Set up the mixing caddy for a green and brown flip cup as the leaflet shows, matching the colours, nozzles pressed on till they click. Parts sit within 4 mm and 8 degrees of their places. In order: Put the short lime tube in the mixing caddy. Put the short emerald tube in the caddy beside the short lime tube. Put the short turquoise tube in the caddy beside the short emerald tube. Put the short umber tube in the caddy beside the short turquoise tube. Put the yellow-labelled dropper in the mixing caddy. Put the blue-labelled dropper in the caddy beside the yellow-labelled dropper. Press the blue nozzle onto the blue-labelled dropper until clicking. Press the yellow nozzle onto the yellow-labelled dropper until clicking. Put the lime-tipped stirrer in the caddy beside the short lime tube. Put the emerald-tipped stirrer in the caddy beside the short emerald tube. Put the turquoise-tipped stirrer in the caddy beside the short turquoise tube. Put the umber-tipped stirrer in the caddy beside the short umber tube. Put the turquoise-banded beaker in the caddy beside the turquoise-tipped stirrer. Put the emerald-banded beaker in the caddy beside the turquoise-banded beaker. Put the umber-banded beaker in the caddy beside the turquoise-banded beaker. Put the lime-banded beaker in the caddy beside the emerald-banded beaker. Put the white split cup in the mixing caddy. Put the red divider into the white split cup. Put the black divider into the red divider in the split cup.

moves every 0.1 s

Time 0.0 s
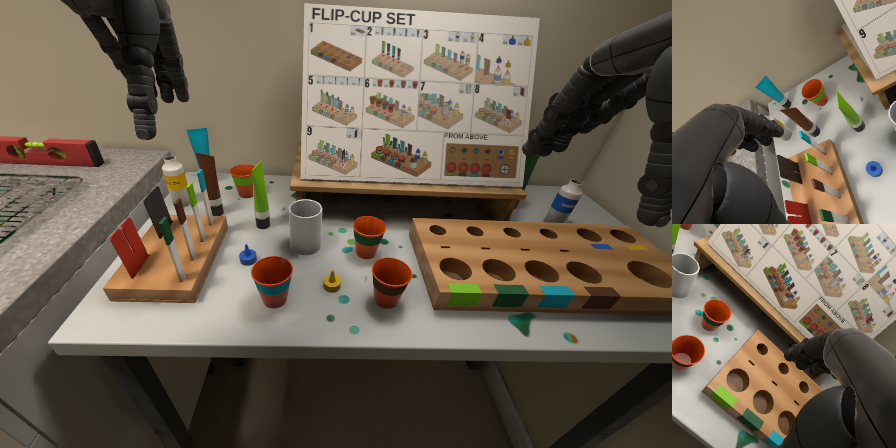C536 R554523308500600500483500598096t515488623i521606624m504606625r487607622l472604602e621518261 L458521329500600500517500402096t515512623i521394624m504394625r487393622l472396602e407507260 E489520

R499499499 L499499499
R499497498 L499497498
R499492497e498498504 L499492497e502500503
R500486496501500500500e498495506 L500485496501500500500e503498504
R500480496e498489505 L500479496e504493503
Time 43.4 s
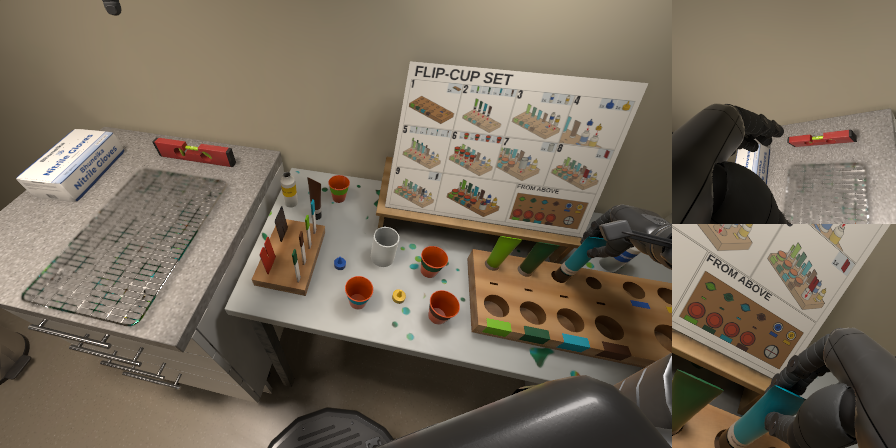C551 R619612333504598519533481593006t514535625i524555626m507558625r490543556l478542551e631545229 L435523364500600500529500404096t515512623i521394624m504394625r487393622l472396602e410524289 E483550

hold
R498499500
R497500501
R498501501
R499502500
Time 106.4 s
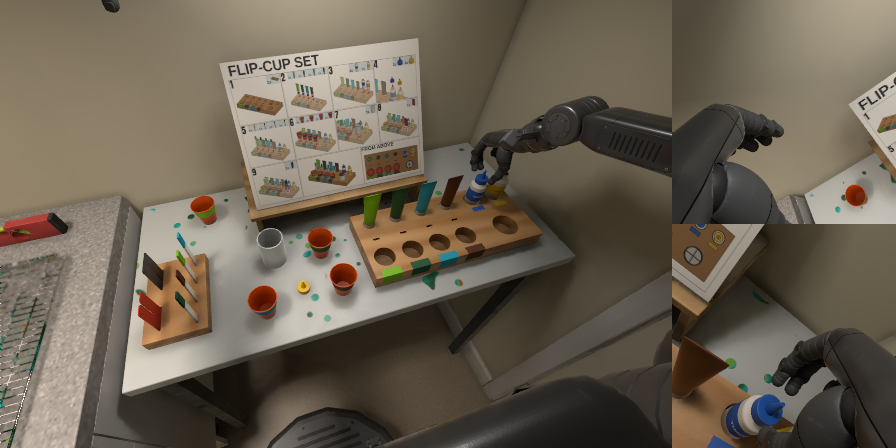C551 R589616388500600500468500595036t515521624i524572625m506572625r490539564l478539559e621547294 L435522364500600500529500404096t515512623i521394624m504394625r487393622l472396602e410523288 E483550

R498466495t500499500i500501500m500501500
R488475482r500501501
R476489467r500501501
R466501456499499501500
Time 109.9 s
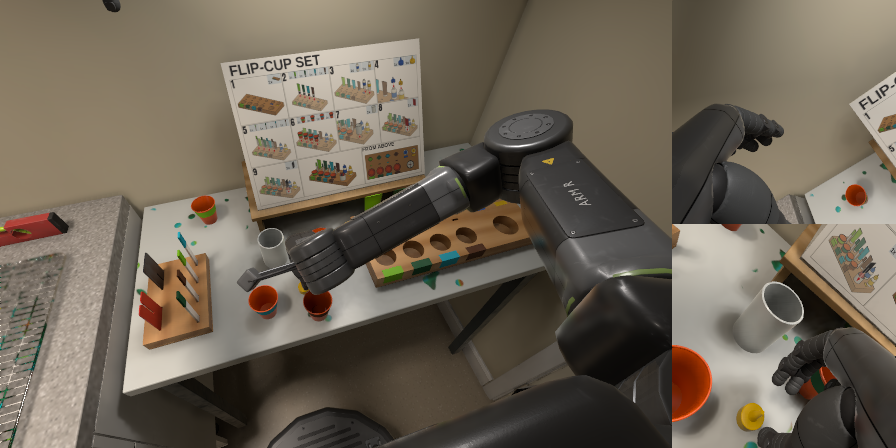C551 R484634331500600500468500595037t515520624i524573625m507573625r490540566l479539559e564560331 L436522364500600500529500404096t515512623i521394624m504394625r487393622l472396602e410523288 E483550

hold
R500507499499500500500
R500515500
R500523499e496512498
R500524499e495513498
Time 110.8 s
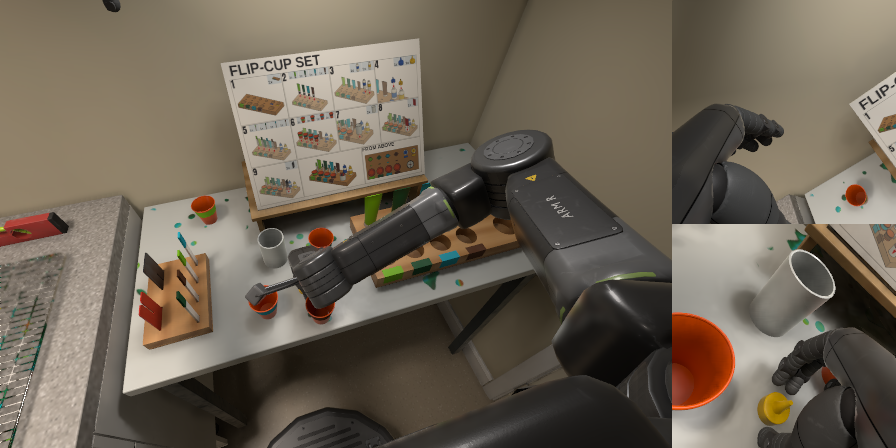C551 R484646331500600499468501595037t515520624i524573625m507573625r490540566l479539559e562567330 L436522364500600500529500404096t515512623i521394624m504394625r487393622l472396602e410523288 E483550

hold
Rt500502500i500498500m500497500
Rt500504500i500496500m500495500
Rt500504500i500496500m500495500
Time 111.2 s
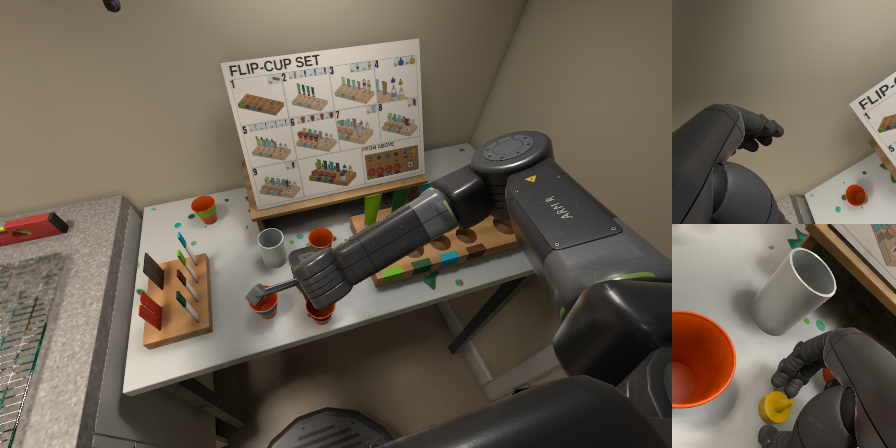C551 R484646331500600499468501595031t515523624i524570625m506569625r490540566l479539559e562568330 L436522364500600500529500404096t515512623i521394624m504394625r487393622l472396602e410523288 E483550

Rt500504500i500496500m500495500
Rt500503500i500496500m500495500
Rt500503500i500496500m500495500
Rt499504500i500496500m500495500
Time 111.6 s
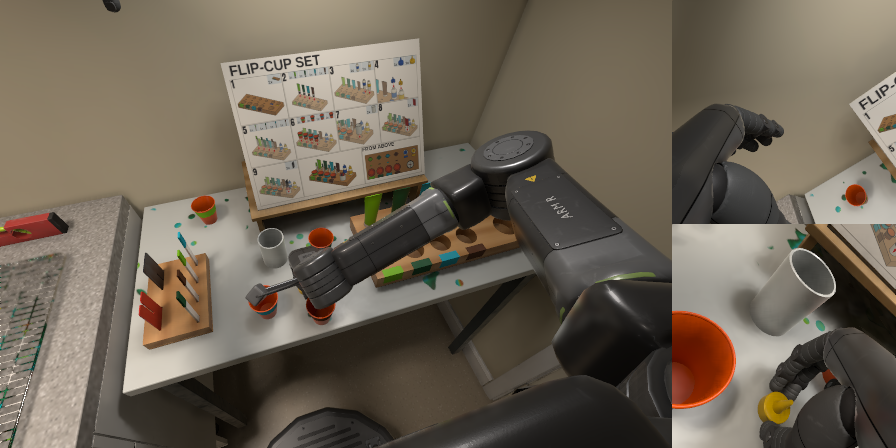C551 R484646331500600499468501595024t516526624i524566625m507564626r490540566l479539559e562568330 L436522364500600500529500404096t515512623i521394624m504394625r487393622l472396602e410523288 E483550

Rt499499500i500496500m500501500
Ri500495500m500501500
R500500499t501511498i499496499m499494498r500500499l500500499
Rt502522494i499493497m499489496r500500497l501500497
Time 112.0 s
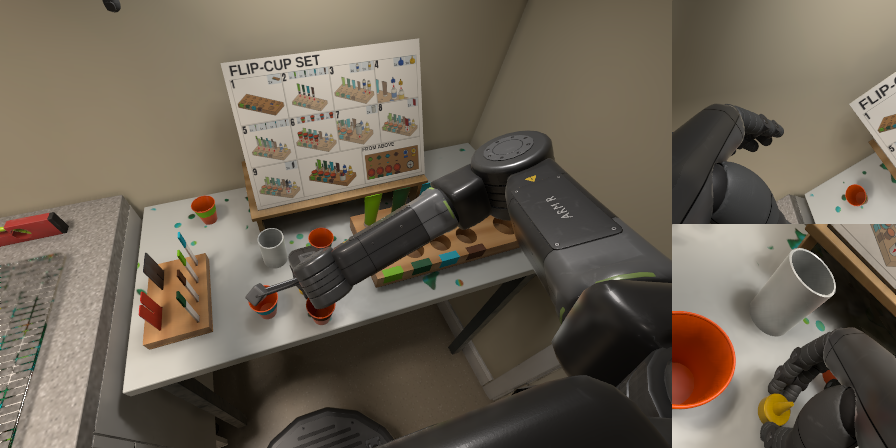C551 R484646331500600499468501595021t515526624i524563625m506563625r490540565l478539559e562567330 L436522364500600500529500404096t515512623i521394624m504394625r487393622l472396602e410523288 E483550

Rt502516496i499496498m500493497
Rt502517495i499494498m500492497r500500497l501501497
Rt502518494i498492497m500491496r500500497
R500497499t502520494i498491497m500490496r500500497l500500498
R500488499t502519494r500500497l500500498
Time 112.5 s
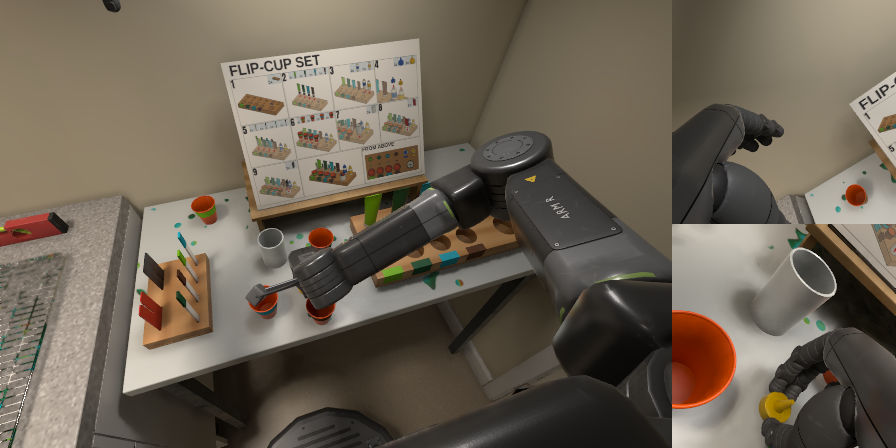C551 R484646331500600499468501595019t515529624i523563625m506563625r490540561l479540555e562568330 L436522364500600500529500404096t515512623i521394624m504394625r487393622l472396602e410523288 E483550

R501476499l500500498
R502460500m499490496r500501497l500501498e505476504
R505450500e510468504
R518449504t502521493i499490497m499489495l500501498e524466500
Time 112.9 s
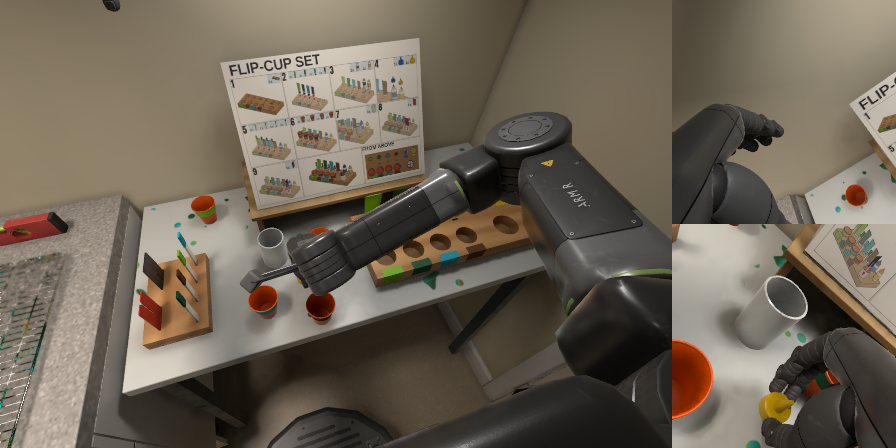C551 R485633331499600500468500595019t515529624i523563625m506563625r490541558l479541552e565559331 L436522364500600500529500404096t515512623i521394624m504394625r487393622l472396602e410523288 E483550

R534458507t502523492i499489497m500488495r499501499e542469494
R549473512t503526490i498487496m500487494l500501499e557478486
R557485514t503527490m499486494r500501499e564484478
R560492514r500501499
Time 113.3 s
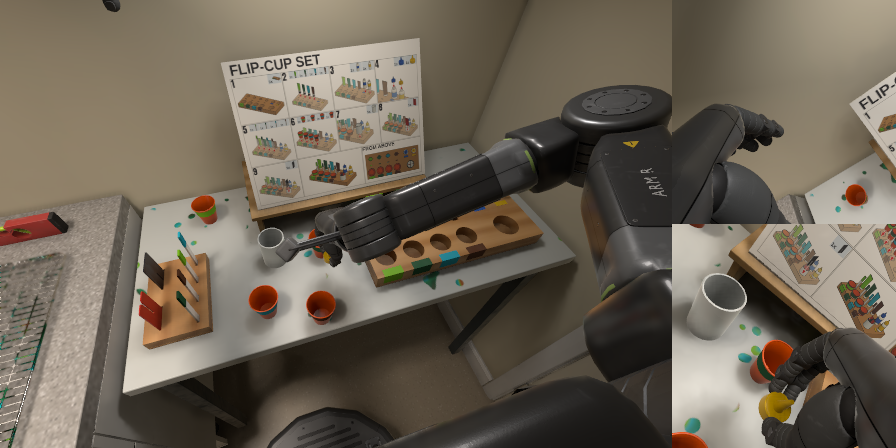C551 R501621335500600499468500595018t515529624i523563625m506562625r490542556l478542551e585550326 L436522364500600500529500404096t515512623i521394624m504394625r487393622l472396602e410523288 E483550

R560493514t502519494i499491497m499489496r500501499
R560493514t501518494m500490496
R560493515e557492453
R559493515t502522493i498490497m500489495
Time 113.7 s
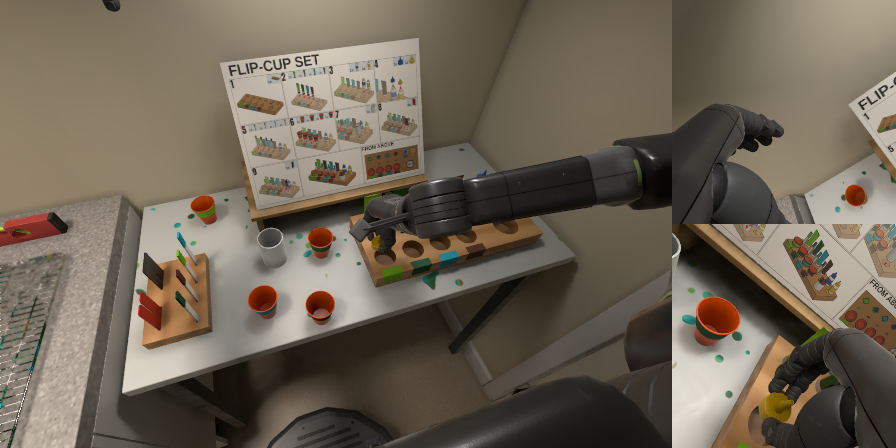C551 R525619341500600499467500595018t515529624i524563625m505562625r490543556l478542551e609547310 L435522364500600500529500404096t515512623i521394624m504394625r487393622l472396602e410523288 E483550

R559493514t502525491i498488496m500488494
R559493514t502527490i498487496m500486494
R559492515
R560492515
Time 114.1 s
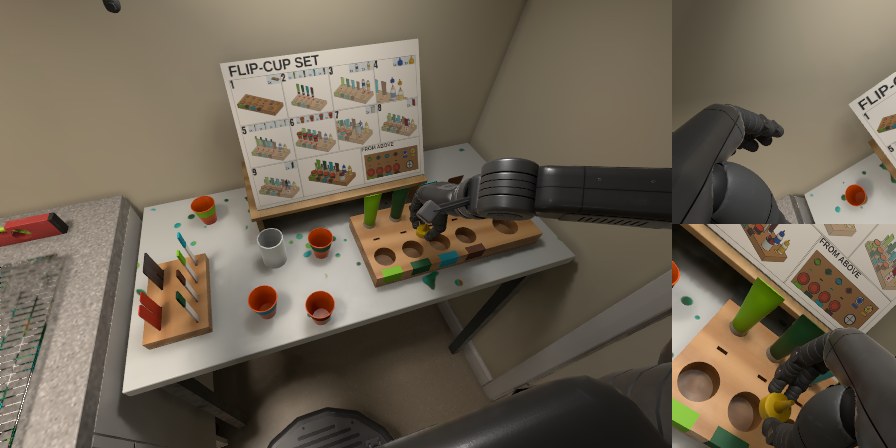C551 R548617347500600499468501595018t515529624i524563625m506562625r490543556l478542551e624548289 L435522364500600500529500404096t515512623i521394624m504394625r487393622l472396602e410523288 E483550

R561493515t503527490
R560493516
R557493517
R556492523
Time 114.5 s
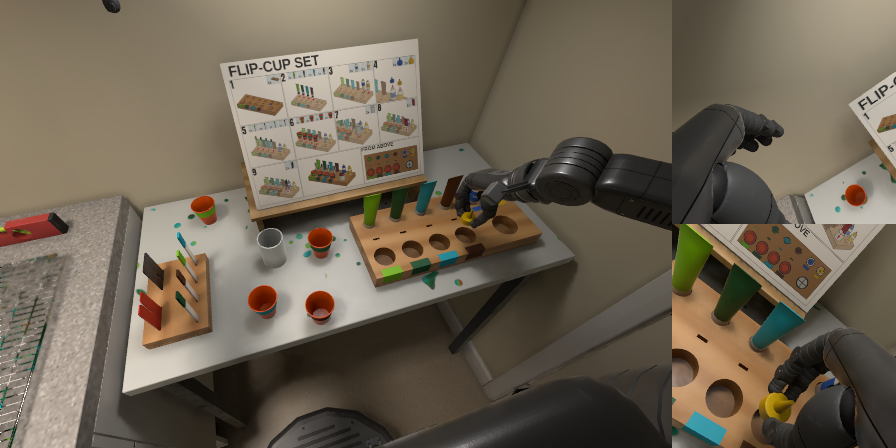C551 R571614354499600499468501595018t515529624i524563625m506562625r490543556l478542551e631550273 L435522364500600500529500404096t515512623i521394624m504394625r487393622l472396602e410523288 E483550

R552493530
R546493538
R541493545501500499500
R534494551
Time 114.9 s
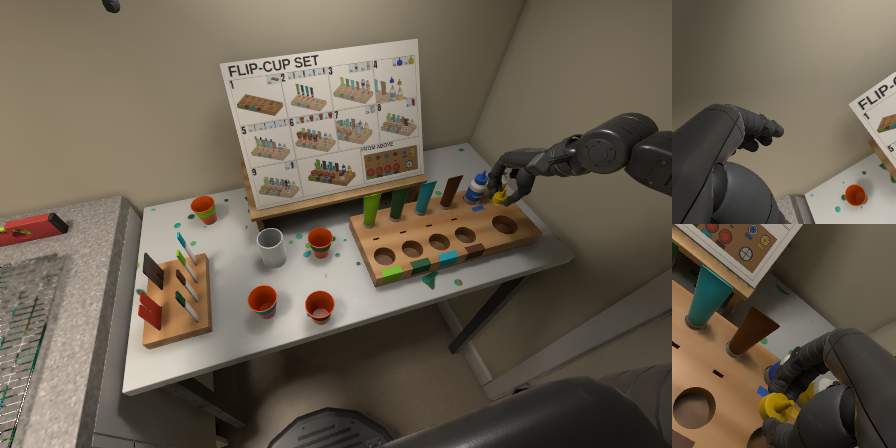C551 R589612365499600499468501595018t515529624i524563625m506562625r490543556l478542551e630549275 L435522364500600500529500404096t515512623i521394624m504394625r487393622l472396602e409523288 E483550

R529495553
R525496553e480492544 Le501501500
R522498549
R516504535
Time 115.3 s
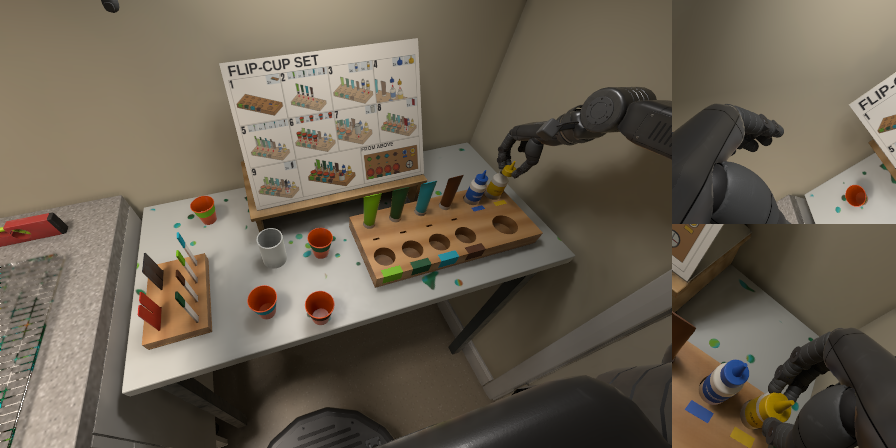C551 R601611388499600499467501595018t515529624i524563625m506562625r490543556l478542551e623546291 L435522364500600500529500404096t515512623i521394624m504394625r487393622l472396602e409523288 E483550

R508513518
R503512505
hold
Rt503520493i498491496m500489495
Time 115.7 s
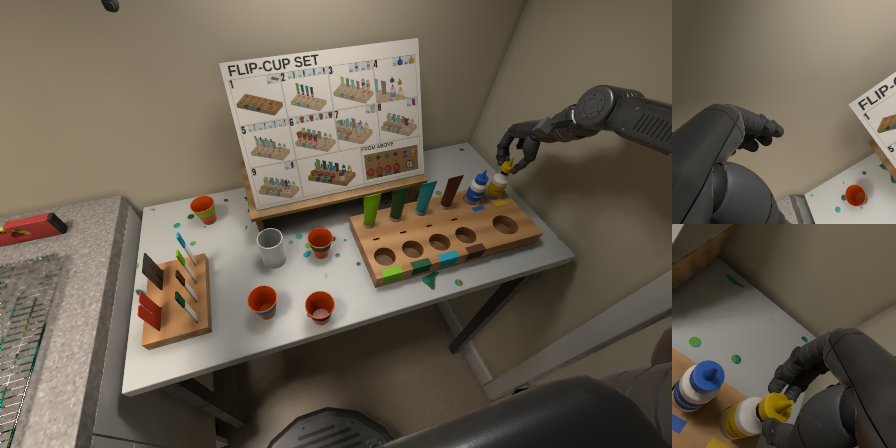C551 R604615393500600499467500595018t515529624i524563625m506562625r490543556l478542551e620547296 L435522364500600500529500404096t515512623i521394624m504394625r487393622l472396602e410523288 E483550

Rt502519494i498491497m500490495
hold
Rm500490496
hold
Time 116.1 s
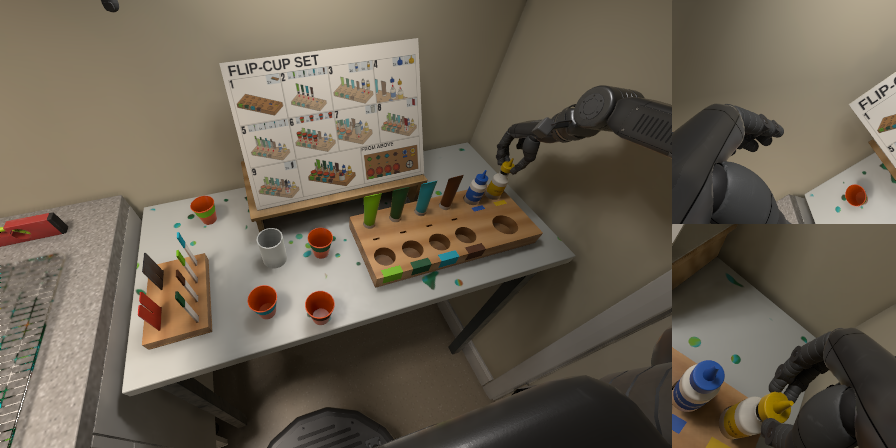C551 R604615393500600500468500595019t515528624i524563625m506562625r490543556l478542551e620547296 L435522364500600500529500404096t515512623i521394624m504394625r487393622l472396602e410523288 E483550

R498498498
hold
hold
hold
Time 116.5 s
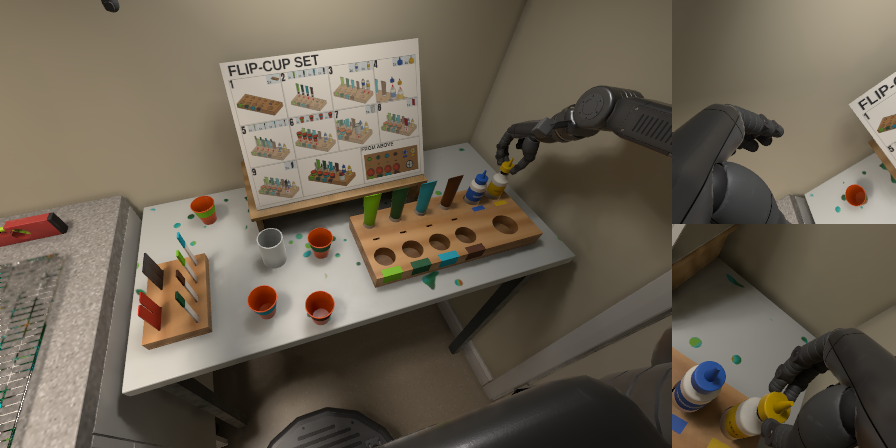C551 R603615393500600500468500595020t515528624i524564625m506563625r490543556l478542551e620547296 L435522364500600500529500404096t515512623i521394624m504394625r487393622l472396602e410523288 E483550

R499500499498500499500
R499502499496500498500
R498503499
R499503499
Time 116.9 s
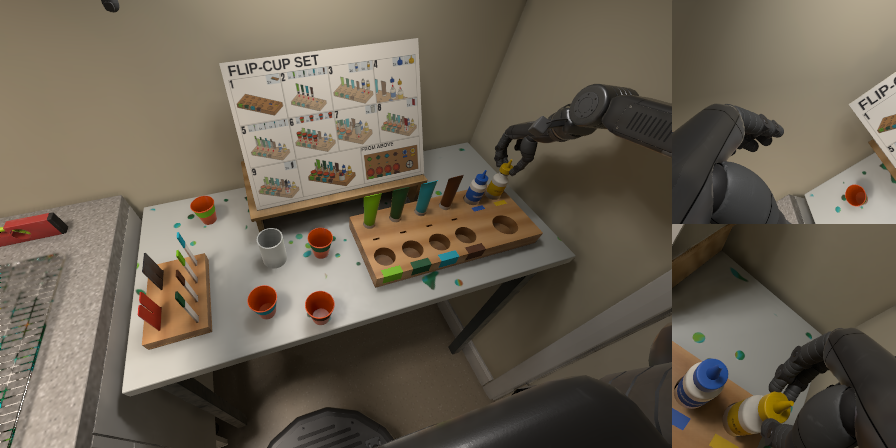C551 R603616393502600496468504594020t515528624i524564625m506563625r490543556l478542551e619547298 L435522364500600500529500404096t515512623i521394624m504394625r487393622l472396602e410523288 E483550

R499502499
R500502499
R499503498
R499504498
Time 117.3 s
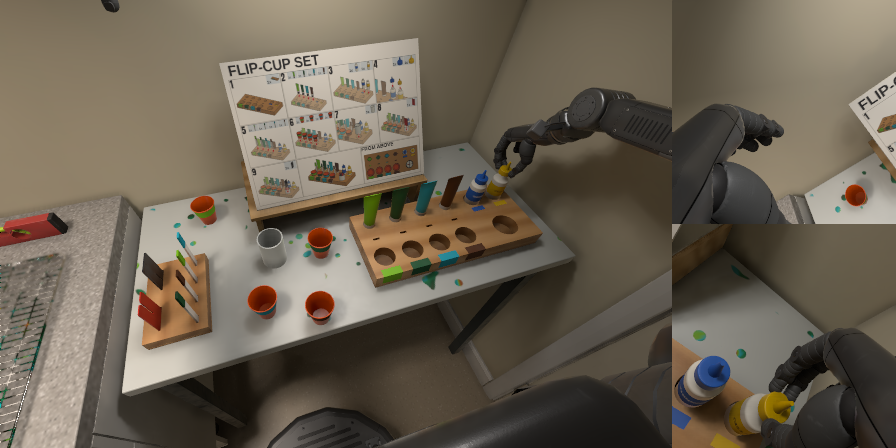C551 R603618393502600496468504594020t515528624i524564625m506563625r490543556l478542551e619547298 L435522364500600500529500404096t515512623i521394624m504394625r487393622l472396602e410523288 E483550

R499503499
R499501499
R499501499500500499500
R499502498
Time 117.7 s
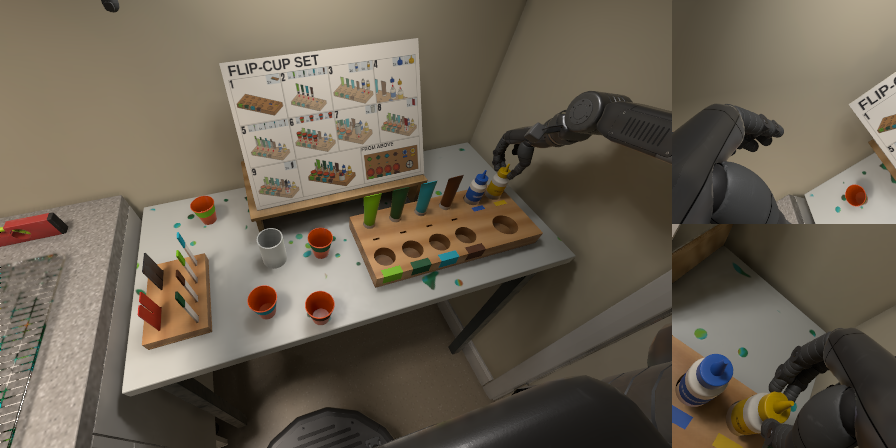C551 R603619393502600496468505594020t515528624i524564625m506563625r490543556l478542551e618548298 L435522364500600500529500404096t515512623i521394624m504394625r487393622l472396602e410523288 E483550

R499505498
R500506499
R500507498t501521493m499489495
R500508498t502524492i498489496m499488494
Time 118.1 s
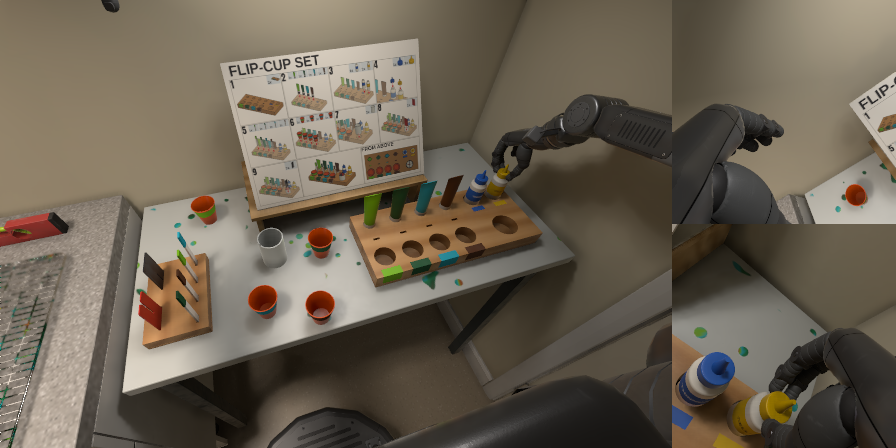C551 R603621394502600496468504595019t515528624i523563625m506562625r490543556l478542551e618548300 L435522364500600500529500404096t515512623i521394624m504394625r487393622l472396602e410523288 E483550

R499507498499500500500t502527491i498487496m499486494
Rt503528490i498487496
R500501498t503529489
R500496497
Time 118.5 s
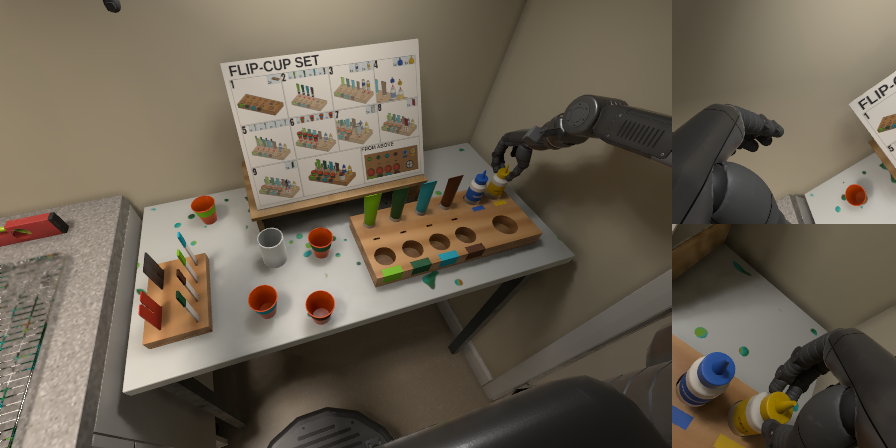C551 R603621394502600496468504595019t515528624i523563625m505562625r490543556l478542551e618549300 L435522364500600500529500404096t515512623i521394624m504394625r487393622l472396602e410523288 E483550

R500493498
R499492498
Rt502520494i499490497m501489495
R499495498t501519494
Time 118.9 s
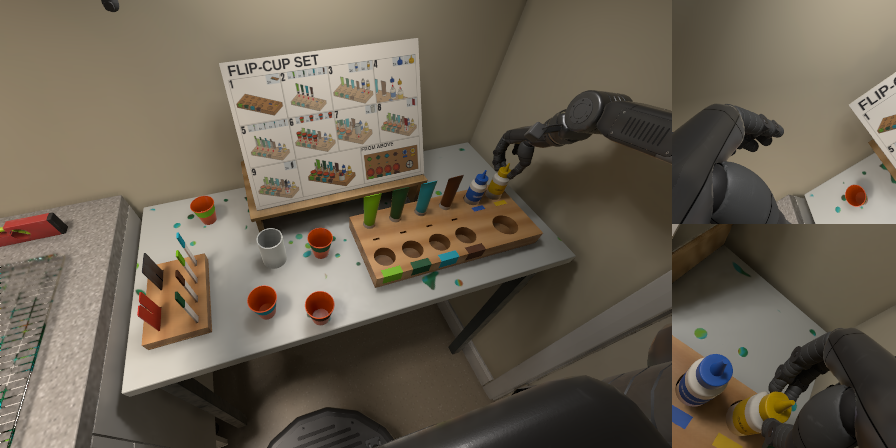C551 R603619393502600495468505595019t515528624i524563625m506563625r490543556l478542551e618548298 L435522364500600500529500404096t515512623i521394624m504394625r487393622l472396602e410523288 E483550

Rm500490495
Ri498491497
hold
hold
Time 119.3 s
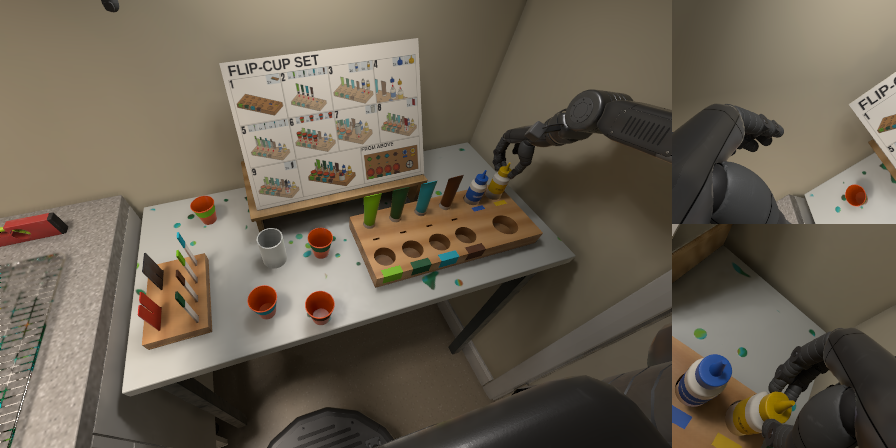C551 R603619393502600495468505595020t515528624i524563625m506563625r490543556l478542551e618548299 L435522364500600500529500404096t515512623i521394624m504394625r487393622l472396602e410523288 E483550

hold
R499500498
R499501498
R499502498
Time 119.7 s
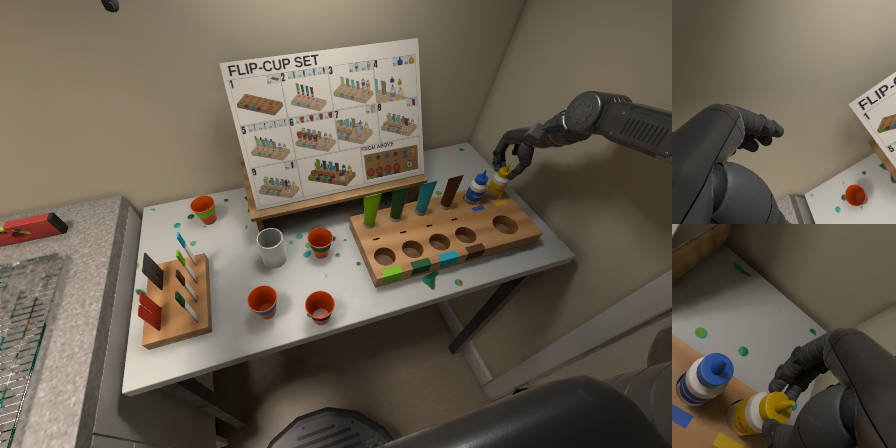C551 R603619393502600495468505595020t515528624i524563625m506563625r490543556l478542551e618548299 L435522364500600500529500404096t515512623i521394624m504394625r487393622l472396602e410523288 E483550

R499502499t502515496i499493498m500492497
Rt501505499i500498499m500497499
Rt500499500i500501500m500501500
Rt500499500i500502500m500502500
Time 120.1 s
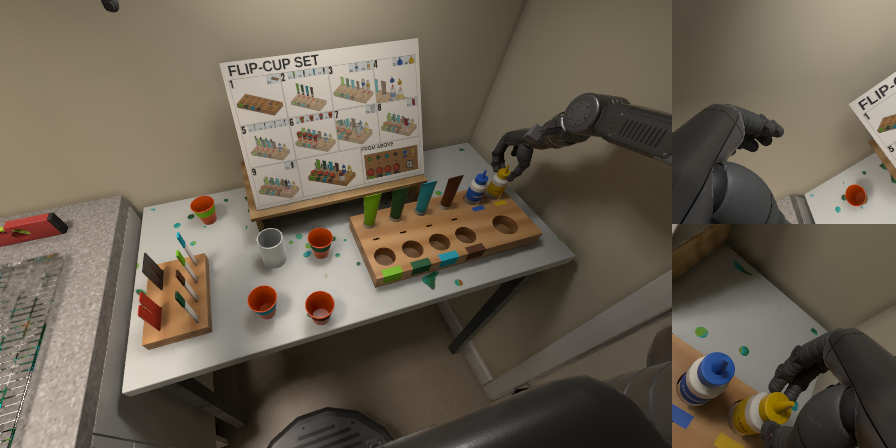C551 R603620393502600495468505595023t515526624i524564625m506564625r490543556l478542551e618548299 L435522364500600500529500404096t515512623i521394624m504394625r487393622l472396602e410523288 E483550

Rt500499500i500502500m500502500
Rt500498500i500502500m500502500
Rt500495500i500505500m500506500r500499501l500499501
Rt500495500i500506500m500507500r500497503
